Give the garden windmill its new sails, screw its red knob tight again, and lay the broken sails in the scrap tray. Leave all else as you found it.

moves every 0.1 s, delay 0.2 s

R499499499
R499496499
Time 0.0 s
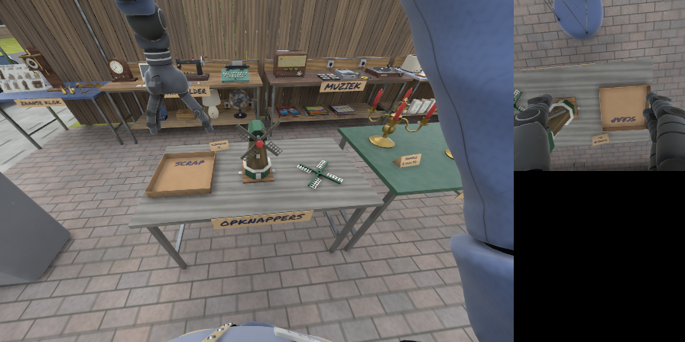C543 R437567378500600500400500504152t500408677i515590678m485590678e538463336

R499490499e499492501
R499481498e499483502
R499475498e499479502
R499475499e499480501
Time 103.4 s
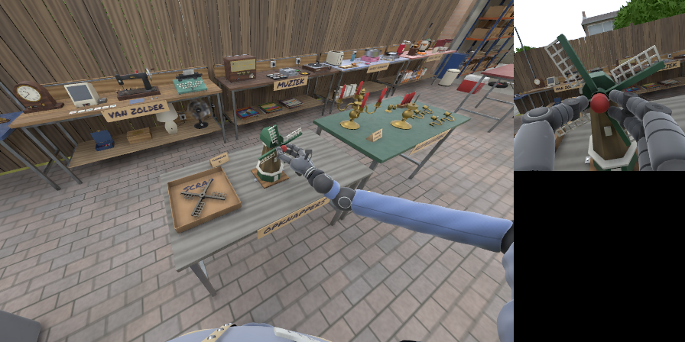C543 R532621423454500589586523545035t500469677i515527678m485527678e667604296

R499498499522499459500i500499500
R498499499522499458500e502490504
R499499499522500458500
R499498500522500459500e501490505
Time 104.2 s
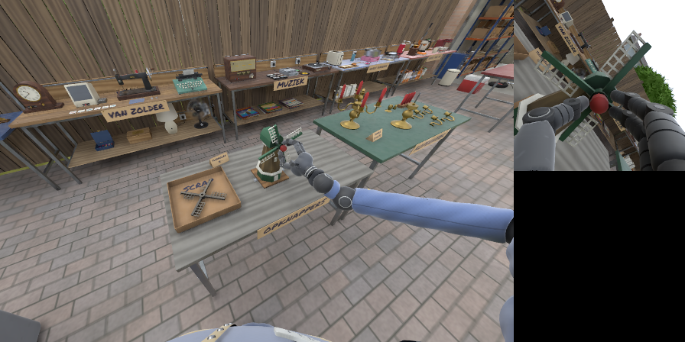C543 R532621423454500589542412522035t500471677i515528678m485528678e668597300

R498499499522499459500
R499499499522500459500e500492505
R499498499522500458500
R499498499522500458500
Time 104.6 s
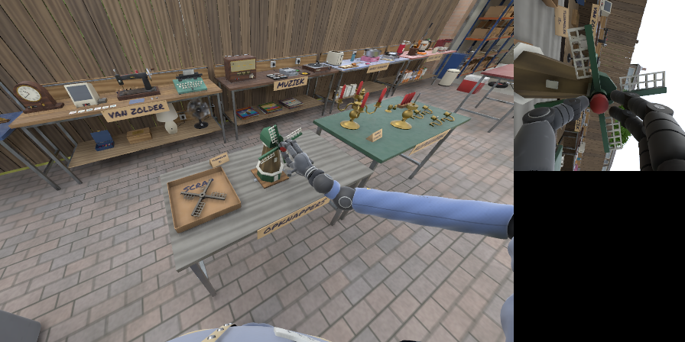C543 R532621423453500589480402490035t500471677i515528678m485528678e668594301

R499499499522500458500e500491504
R499499499522500458500
R499498499522500459500e500490505
R499499499522500459500
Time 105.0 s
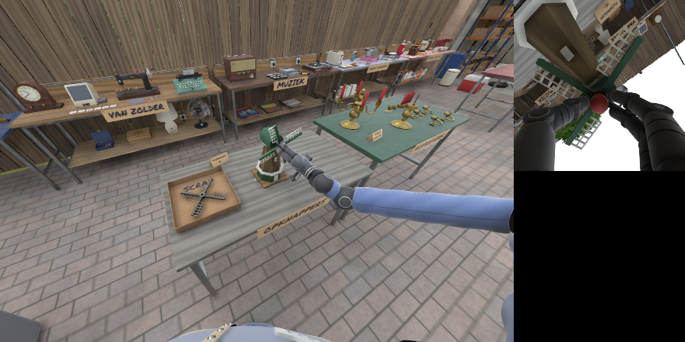C543 R532621423454500589428441463035t500471677i515528678m485528678e668591304

R499498500522499458500
R499499499522500458500e500490504
R499498499522500459500
R499499499522500459500
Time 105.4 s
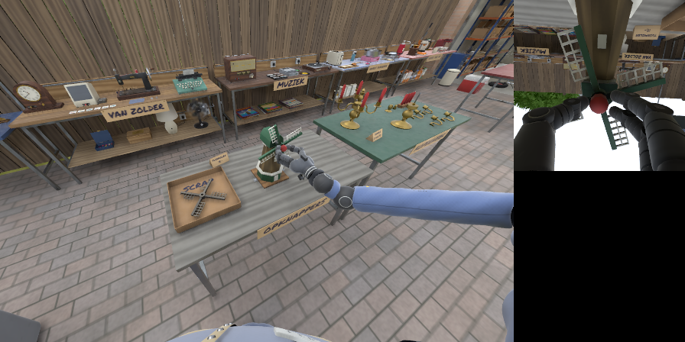C543 R532621423454500589412509454035t500471677i515528678m485528678e668587306

R499499499522500458500e500491504
R499498499522500458500
R499498499522500459500e499490505
R499498499522499459500
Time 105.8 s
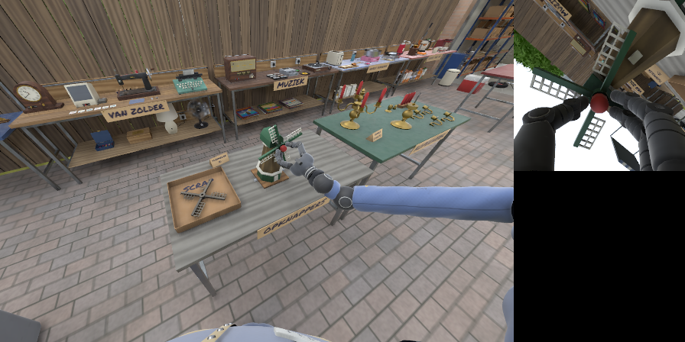C543 R532621423454500589439572468035t500471677i515528678m485528678e667583308

R498499499522499458500
R499499499522500458500e498490506
R499499499522500458500
R498498500522500459500
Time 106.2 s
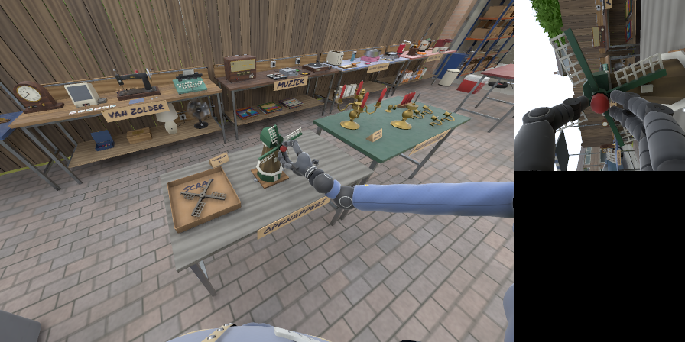C543 R532621423453500589496600498035t500471677i515528678m485528678e666579310

R499498499520500464500e498492505
R499498499511500479500
R499498499
hold
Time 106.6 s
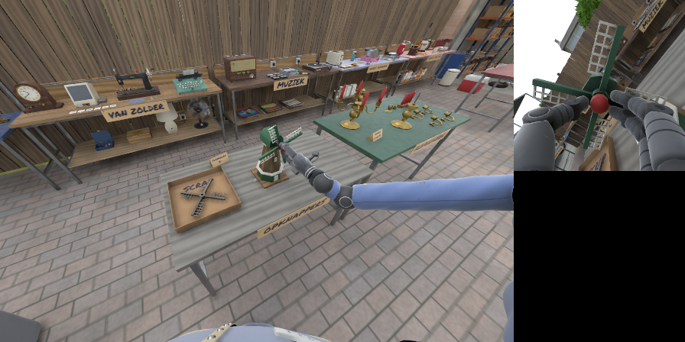C543 R532620423454500589549583526035t500471677i515528678m485528678e665575313

hold
Rt500505500i500495500m500495500
hold
Rt500505500i500495500m500495500
Rt500505500i500495500m500495500
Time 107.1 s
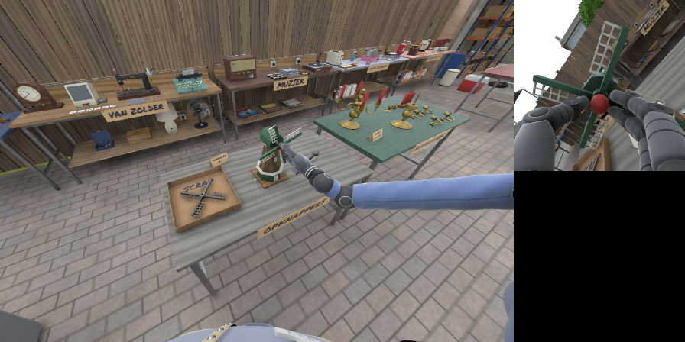C543 R532620423454500589551582526032t500472677i515527678m485527678e665574314

Rt500500499i500495500m500495500
Rt500499500i500495500m500495500
Ri500495500m500501500
Rt500507498i500496498m500496498
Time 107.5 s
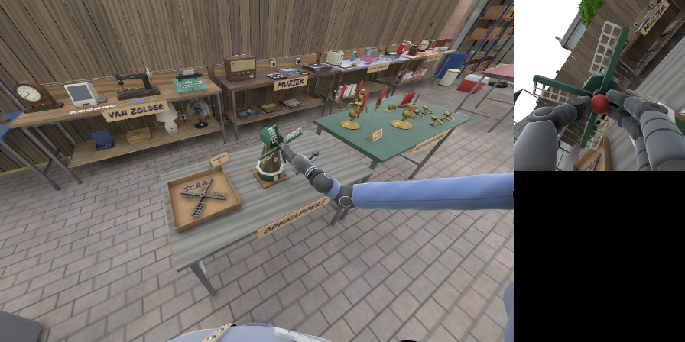C543 R532620423454500589550582526023t500475677i515520678m485521678e665574314

Rt500518494i500490496m500488496
Rt500520492i500488495m500485495
R499499499498500505500i500487495
R499499499489500521500t500518493m500486495
R499499499481500536500e504507493
R499499499478500542500t500519492i500486494m500485494
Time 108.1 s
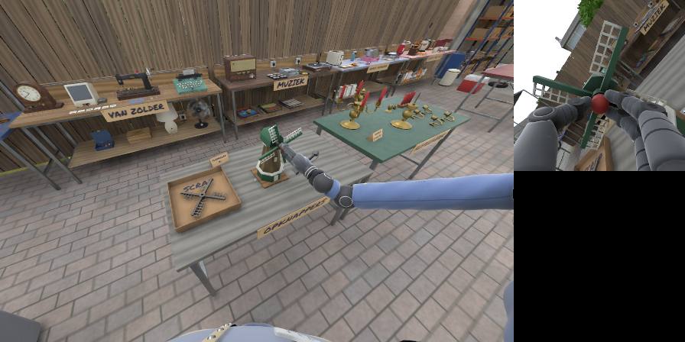C543 R532620423454500589548584525018t500478676i515518677m485519678e665575313

R499499499478500542500t500523490i500483493m500482493
R499499499478500542500t500526488i500481492m500480492e502510494
R499499498478500542500
R498499498478500542500e502509494
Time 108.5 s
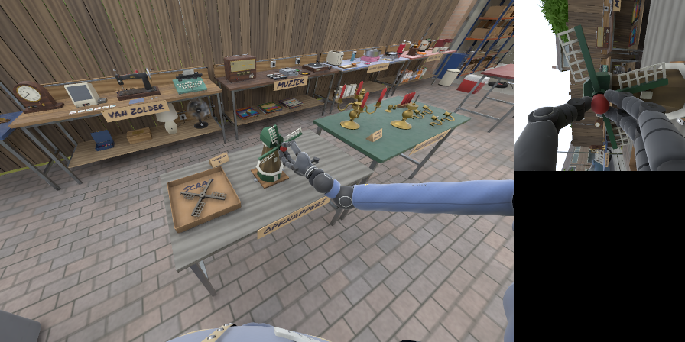C543 R532621423454500589492600496018t500478676i515517677m485519677e666579311

R498499498477501542500
R498499498477501542500e501509495
R498498498478500542500
R498498498478500542500e502508494
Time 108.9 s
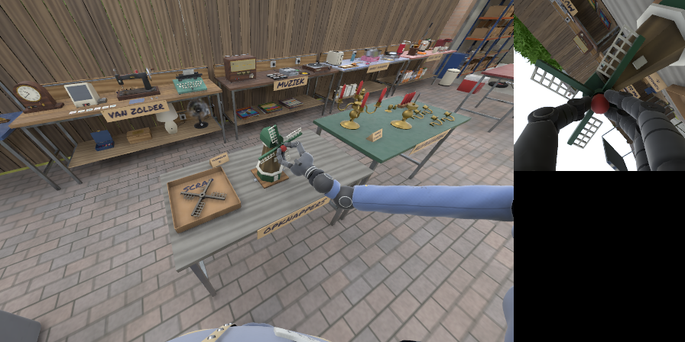C543 R532621423454500589435568466017t500478676i515517677m485518677e667583308

R498498498478500542500
R498498498478501542500e501508495
R498498498478501543500
R498498498478500543500e501509494
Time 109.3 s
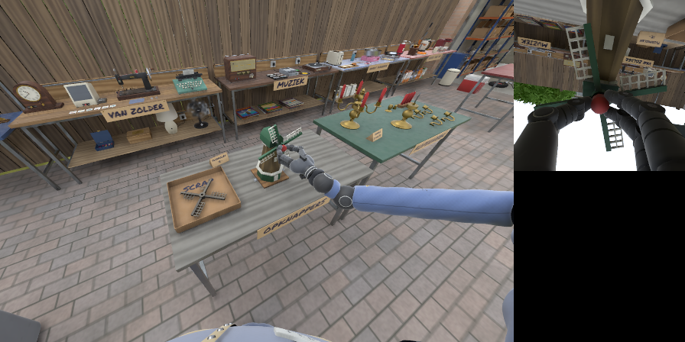C543 R532621423454500589411502454017t500478676i515517677m485518677e667586306

R498497498478500542500
R498497499478500542500e502507494
R498497499478500542500
R499497499478500542500e501506495
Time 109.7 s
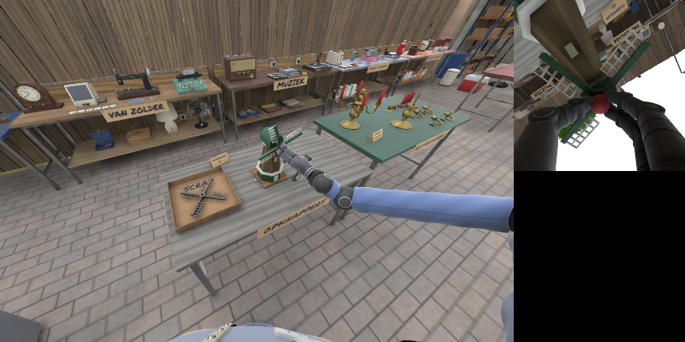C543 R532621423454500589433435465017t500478676i515517677m485518677e668591304

R499497499477500542500
R499497499477500542500
R499497499478501542500e501508494
R499497499478501542500
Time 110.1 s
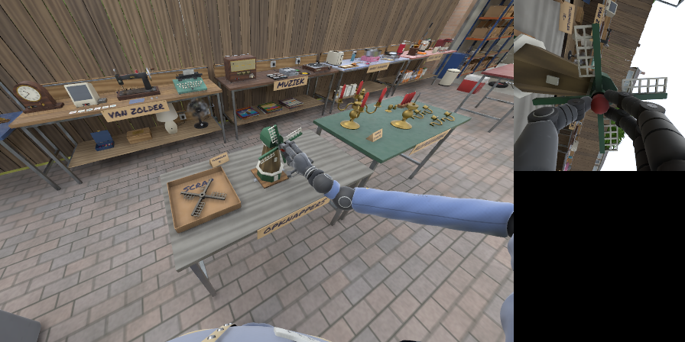C543 R532621423453500588496400498017t500478676i515517677m485518677e668595301

R499498499478500542500e501506495
R499498499478500542500
R499498499478500542500
R499498499477500542500e501507494
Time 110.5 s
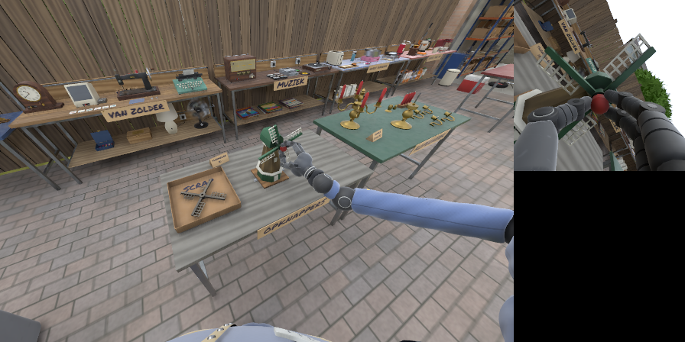C543 R531621423454500589550417526017t500478676i515517677m485518677e668598300

R499498499477500542500
R499498499478501542500e500507495
R499499499478501542500
R499499499482500534500
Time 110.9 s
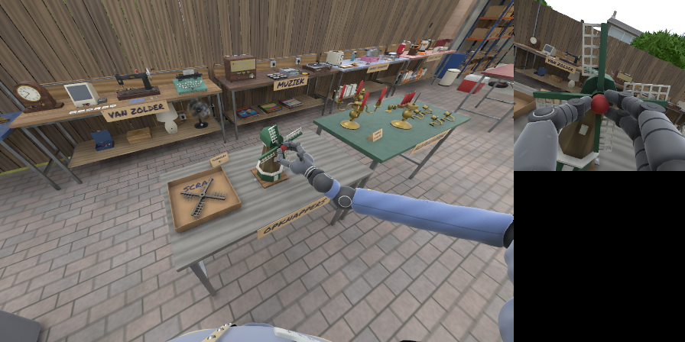C543 R531620423453500589587484546017t500478676i515517677m485518677e668602297

R500499499491500517500
hold
R499499499500500500500
Rt500524489i500483493m500483493
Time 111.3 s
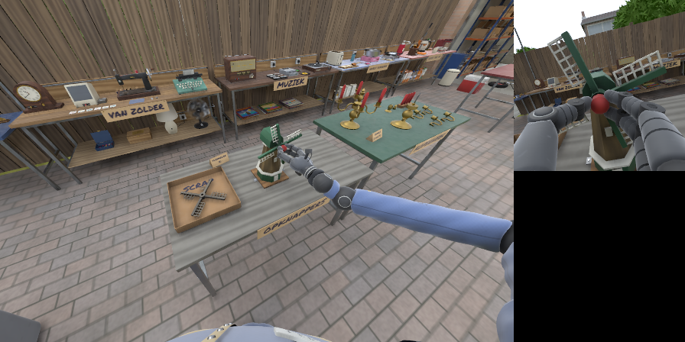C543 R531621423454500589585528544017t500478676i515517677m485518677e667605296

Rt500519493i500488496m500487496
R499499499500500500500
hold
Rt500511496i500493497m500492497
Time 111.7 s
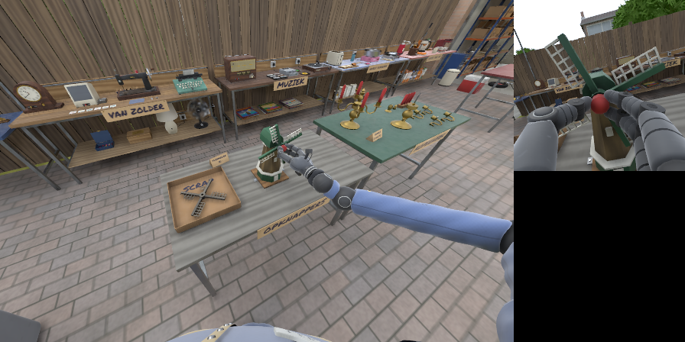C543 R531621423454500589585528544017t500478676i515517677m485518677e667605296

Rt500501500i500499500m500499500
R499499500501500499500t500499500i500501500m500501500
Rt500498500i500502500m500502500
R499499500501500498500t500497500i500504500m500504500
R499499499501500497500t500495500i500508500m500508500
R499498499502500495500t500494500i500509500e502495501
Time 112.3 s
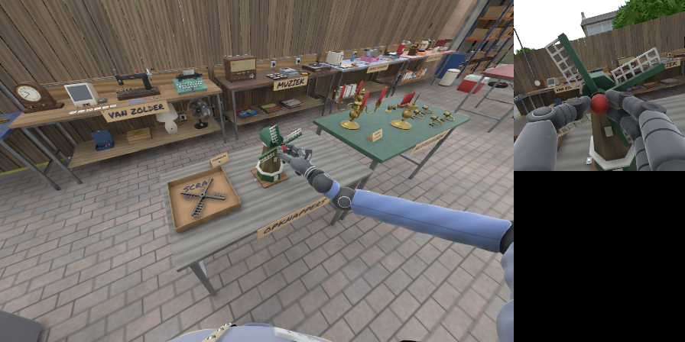C543 R531621423454500589585527545022t500475677i515519678m485520678e667605296

R499498499504500493500t500497500i500506500
R499498499509500484500t500500499
R498498499516499470500t500501500e501492503
R498498499521499461500t500501500
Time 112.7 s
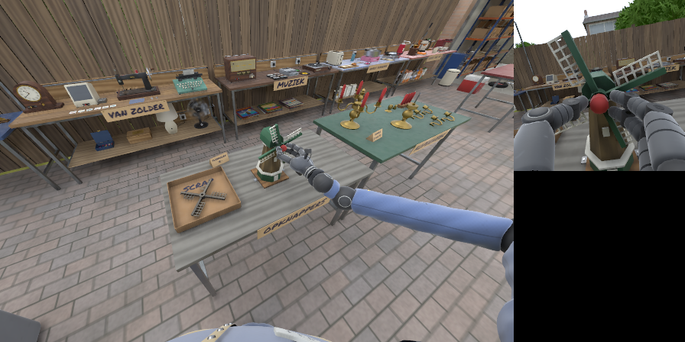C543 R532621424454500589587519545036t500469677i515528678m485527678e667604296

R499498499522500458500e502490504
R499500499522500458500
R499498499522500458500e501491504
R499499499522500459500
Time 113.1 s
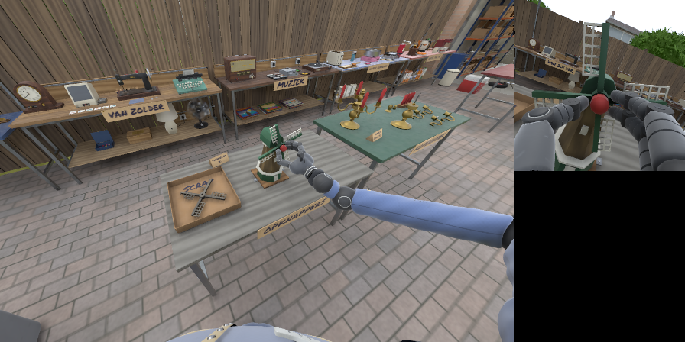C543 R531621423454500589581460543035t500470677i515528678m485528678e668601298

R499497499522499458500e501490504
R499499499522499458500
R499498499522500459500e501490505
R499499499522500459500
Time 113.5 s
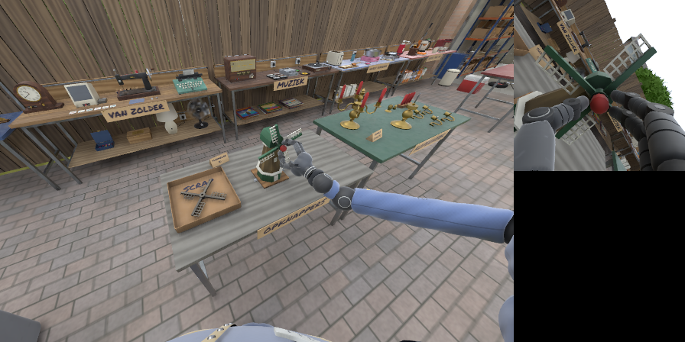C543 R531621423454500589538410520035t500470677i515528678m485528678e668597300

R498499499522500458500
R499499499522500458500e501490504
R499498499522499459500
R499498499522499459500
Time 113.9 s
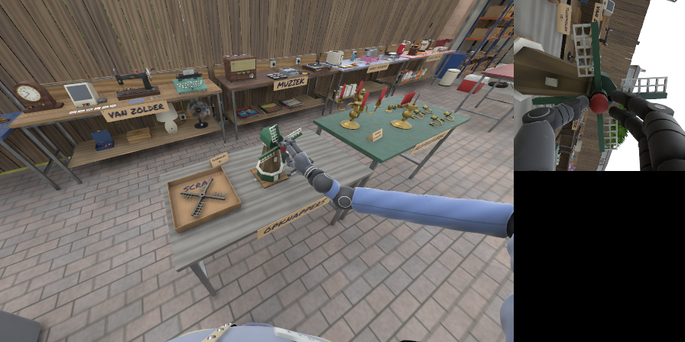C543 R531621423454500589476404488035t500470677i515528678m485528678e668594302

R499499499522500458500e500491504
R499498499522500458500
R499498500522500459500e500490505
R499499499522500459500
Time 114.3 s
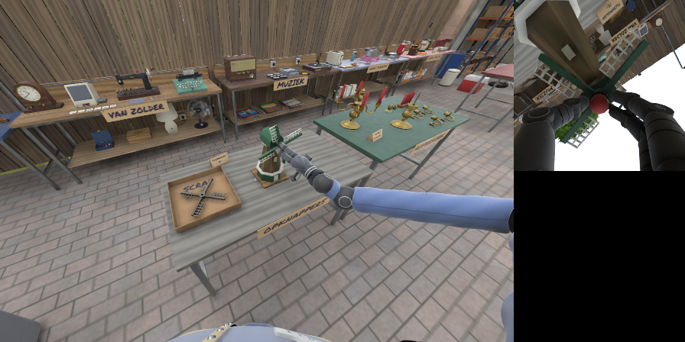C543 R531621423453500589426445461035t500470677i515528678m485528678e668590304

R499498499522500458500e499491505
R499498499522500458500
R499499499523500457500e499491505
R499499499523500456500
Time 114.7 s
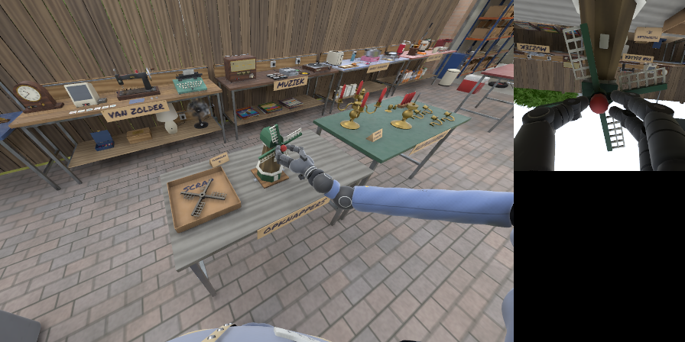C543 R531620423454500589414522455035t500470677i515528678m485528678e667585307

R499498499523500457500e499490505
R499498499523499457500
R499498499523499457500
R499499499523500456500e498490506
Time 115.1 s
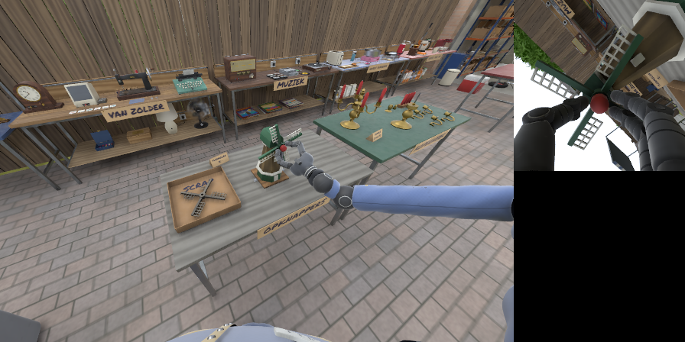C543 R532621423454500589443576470035t500470677i515528678m485528678e667582309

R498498499524500456500
R498499499523500457500
R499499499523500457500e498491505
R499498499520499462500
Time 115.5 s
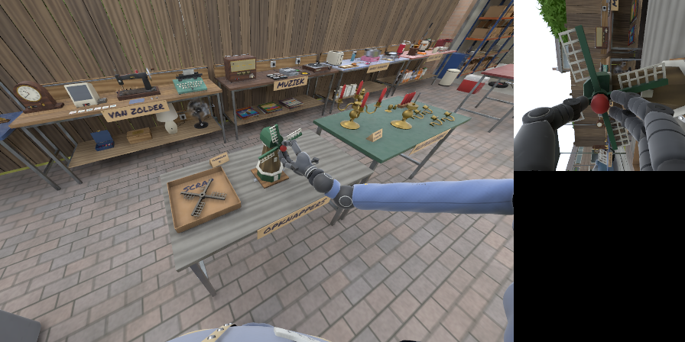C543 R531620423454500589505600503035t500470677i515528678m485528678e666578312

R499498499511500478500
hold
R499499499
hold
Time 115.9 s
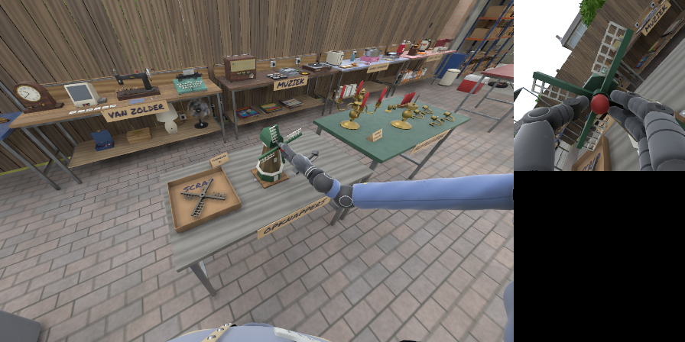C543 R531621423454500589553580527035t500470677i515528678m485528678e665575313

Rt500505500i500496500m500495500
hold
R499499499t500505500i500496500m500495500
Rt500505500i500496500m500495500
Rt500499500i500496500m500495500
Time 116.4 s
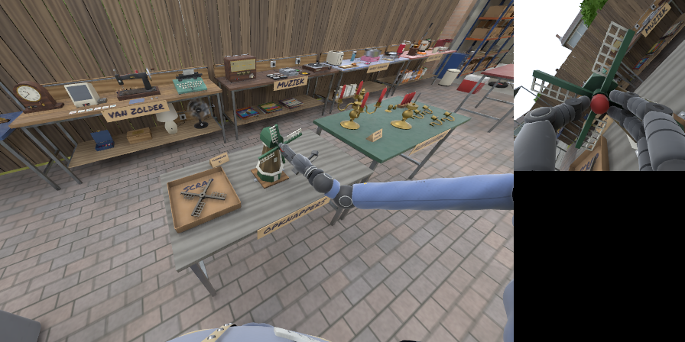C543 R531621423454500589553580527028t500474677i515526678m485525678e665575314

Rt500499500i500496500m500499500
Ri500496501
Ri500496501
Ri500495500
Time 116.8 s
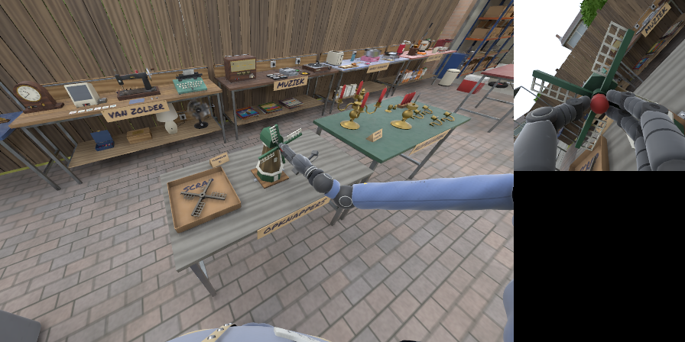C543 R531621423454500589553580527024t500474677i515521678m485521678e665575314

Rt500502499i500498499m500498499
Rt500512496i500492496m500491497
Rt500520493i500485494m500485495
R499498499498500505500t500523490i500482492m500482493
R499499499489500521500t500518493i500485495m500487495e502505496
R499499499481500536500e503505495
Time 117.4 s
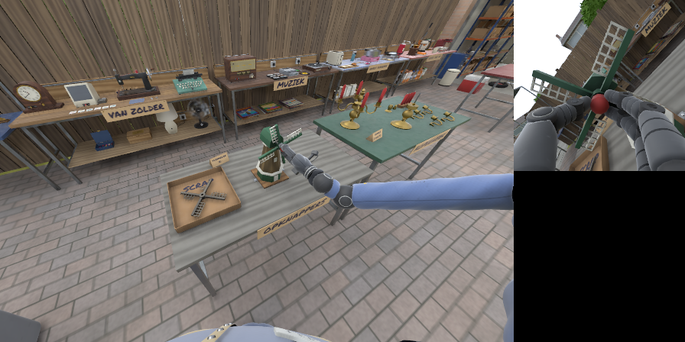C543 R531621423454500589552581527019t500477676i515517678m485519678e665575313

R500499499478500542500t500520492i500484494m500486495
R499499499478500543500t500524490i500481492m500482494e503511493
R499499498478500542500t500525489i500480491m500482493
R499499498478500542500e503509493
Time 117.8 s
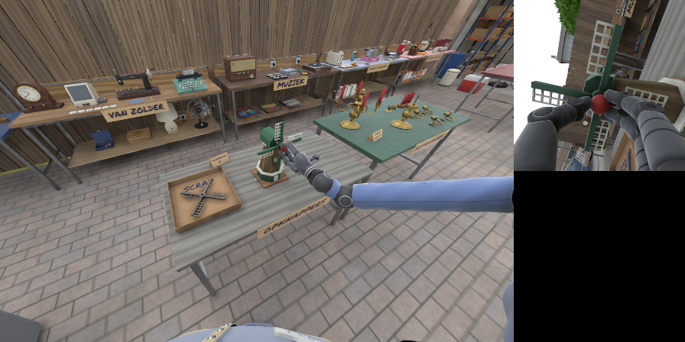C543 R531621424454500589510599505018t500477676i515517678m485519677e666577312

R499499498477501542500
R499498498477501543500e502509494
R498498498478500543500
R498498498478500543500e502509494
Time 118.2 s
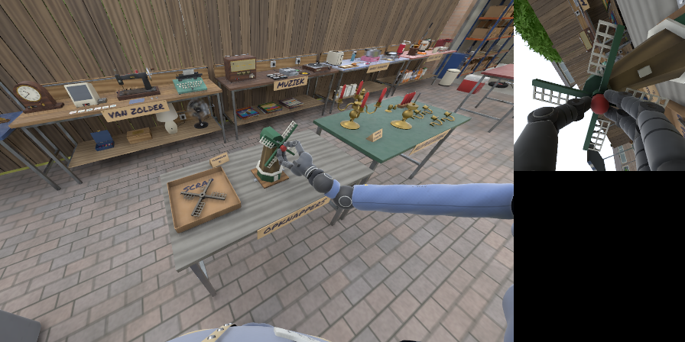C543 R532621424454500589449582473017t500477676i515517678m485518677e667582309

R499498498478500542500
R499498498478500542500e502507494
R499498498477501543500
R498498498477501543500
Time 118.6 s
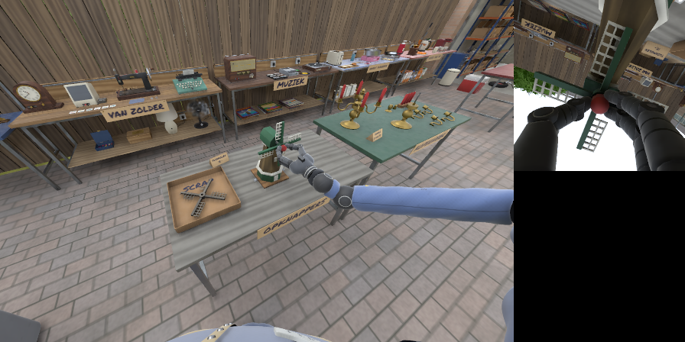C543 R531621423454500589414522455017t500477676i515517678m485518677e667585307

R498498499478500542500e501508495
R499498499478500542500
R499498498478501542500
R499497499477501542500e501508494
